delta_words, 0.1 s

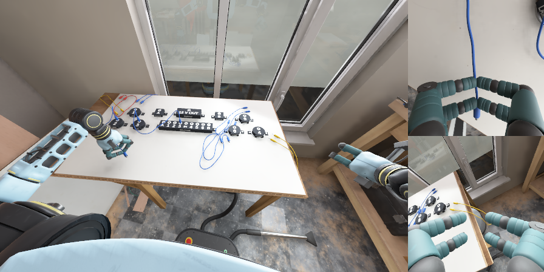R 471 400 241, 16 62 76, 85 30 -43, 25, tips 19 -21 109, 19 21 109, -19 21 109, -19 -21 109. L -376 533 346, 7 100 7, 72 -10 69, 0, tips 19 6 108, 19 -5 108, -19 -5 107, -19 8 107. Base. Head 12 50. Camera 588, 0 77 64, 100 0 0

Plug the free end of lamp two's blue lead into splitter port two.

R right 0 close 1t500500500i500500499m500500499r500500499 L right 7 up 37 away 9 tipaway 9 cw 6 tipright 1t500495496i500507494m500507494r500494495
